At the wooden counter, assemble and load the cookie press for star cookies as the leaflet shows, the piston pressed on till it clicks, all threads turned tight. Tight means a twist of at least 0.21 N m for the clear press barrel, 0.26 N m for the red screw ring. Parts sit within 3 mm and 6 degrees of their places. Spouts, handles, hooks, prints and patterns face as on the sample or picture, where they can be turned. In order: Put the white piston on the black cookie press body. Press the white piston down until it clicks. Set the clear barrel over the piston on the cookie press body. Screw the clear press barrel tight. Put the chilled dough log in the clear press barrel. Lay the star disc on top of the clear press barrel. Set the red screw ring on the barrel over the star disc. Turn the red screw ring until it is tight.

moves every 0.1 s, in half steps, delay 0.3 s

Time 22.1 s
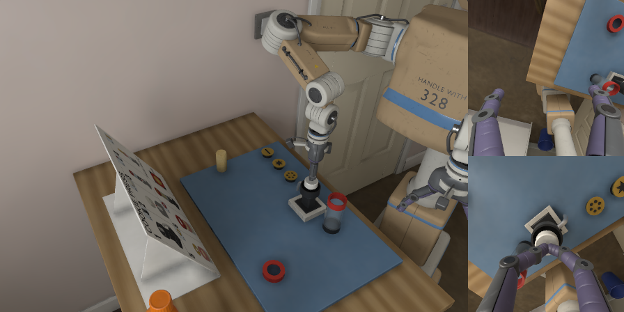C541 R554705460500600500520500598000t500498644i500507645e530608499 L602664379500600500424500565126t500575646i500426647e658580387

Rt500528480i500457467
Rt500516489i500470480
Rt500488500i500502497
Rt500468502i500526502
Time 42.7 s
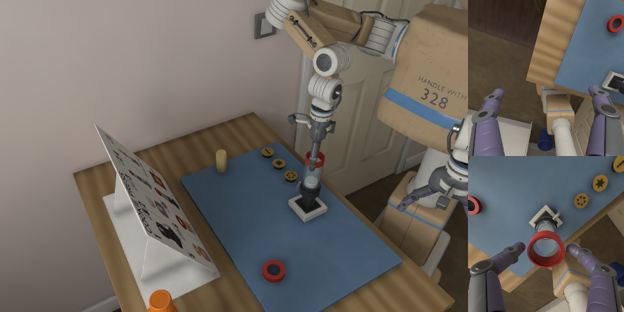C541 R554687460500600500513500599063t500460646i500540646e533593504 L602663379500600500424500565126t500575646i500426647e658580387

R504496502500406500500
R506496500500428500500
R506496500499452501500
R503498500499474501500
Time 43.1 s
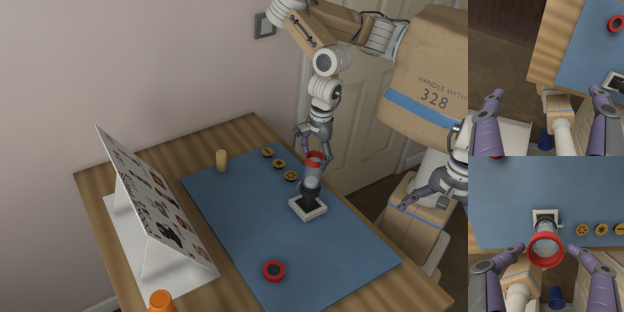C541 R554687460500600500443500582063t500460646i500540646e534592503 L602664379500600500424500565126t500575646i500426647e658580387

R503498500500492500500
hold
hold
R504496502t500505500i500495500
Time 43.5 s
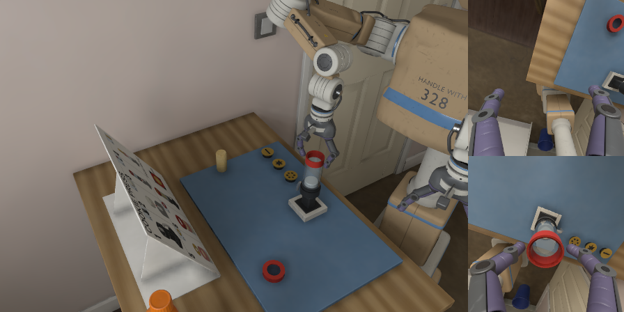C541 R554687460500600500426500567063t500460646i500540646e534592504 L602663379500600500424500565126t500575646i500426647e658580387

hold
Rt500505500i500495500
R503498500500502500500t500505500i500495500
Ri500495500
Rt500499500i500495500
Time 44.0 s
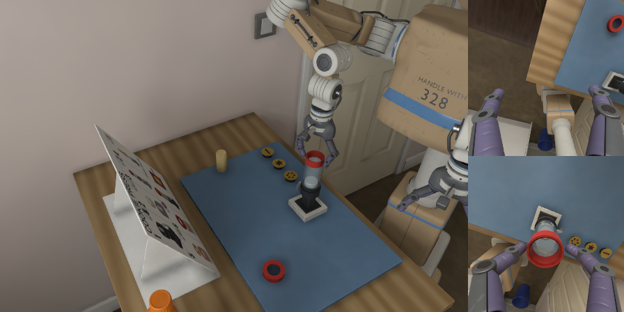C541 R554687460500600500426500567056t500464646i500536646e534592504 L602663379500600500424500565126t500575646i500426647e658580387

R504496502t500506499i500490498
R504496502500504500500t500521494i500472491
R504496502500520500500t500534488i500456480
R504496499500538500500t500536485i500452476
R504496499501564501500t500536485i500451475e502498493
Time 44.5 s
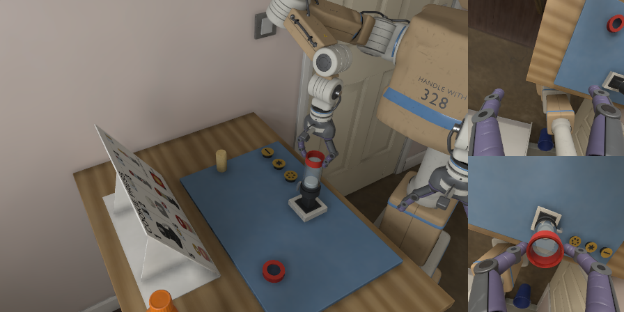C541 R554687460500600500427500568050t500465646i500532646e533593504 L602664379500600500424500565126t500575646i500426647e658580387

R504496502501586501500
R504496502499598501500t500535486
R504496502499606501500
R504496502500606500500e500502497
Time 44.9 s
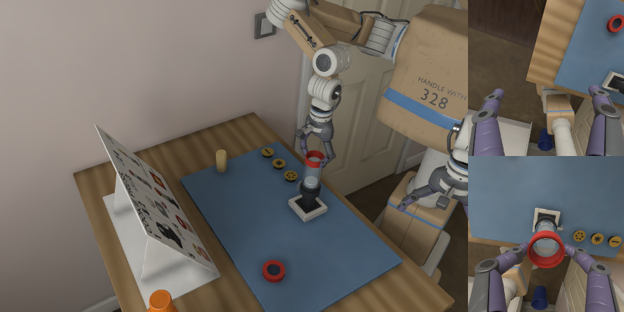C541 R554687460500600500454500589046t500468645i500532646e534593503 L602664379500600500424500565126t500575646i500426647e658580387

R504496499500608500500
R504496499500608500500
R504496502500610500500
R504496502500608500500e502502496
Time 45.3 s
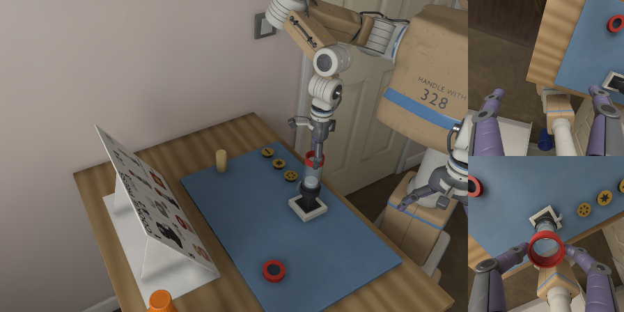C541 R554688461500600500528500596046t500468645i500532646e533594504 L602663380500600500424500565126t500575646i500426647e658580387

R503496500500608500500
R503496500500608500500
R504496502500608500500
R504496502501608501500e500502494
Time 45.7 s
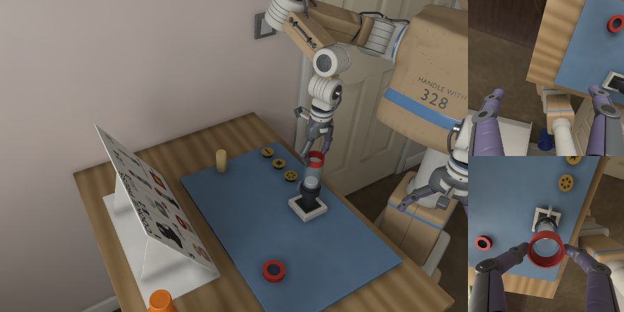C541 R554688461500600500587500549046t500469645i500532646e533594504 L602663379500600500424500565126t500575646i500426647e658580387

R504496502501612501500
R504496499499610501500
R503496500499610501500e499502501
R503496500500610500500
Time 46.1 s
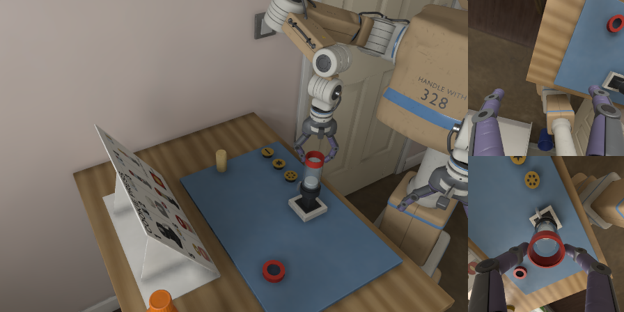C541 R554688461500600500596500474046t500469645i500532646e532595504 L602663379500600500424500565126t500575646i500426647e658580387

R504496502500608500500
R504496502500610500500
R504498502501606501500e500500494
R503496500501600501500
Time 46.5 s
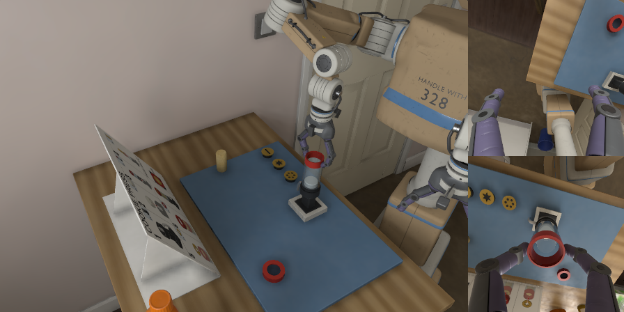C541 R554688460500600500549500413046t500469645i500532646e532597504 L602663379500600500424500565126t500575646i500426647e658580387

R503496500500594500500
R504498502500572500500
R504496502500550500500
R504496502500526500500
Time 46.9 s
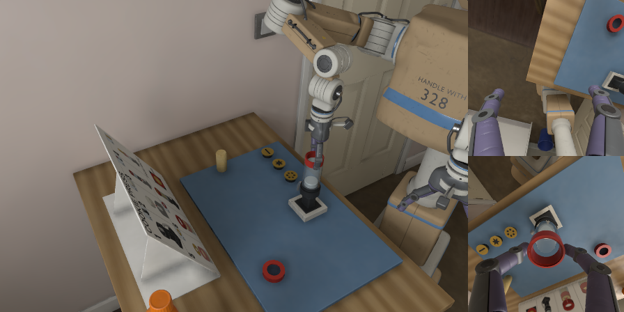C541 R554688460500600500477500403046t500469645i500532646e532597504 L602664379500600500424500565126t500575646i500426647e658580387

hold
hold
Rt500527491i500460484
Rt500509498i500485497
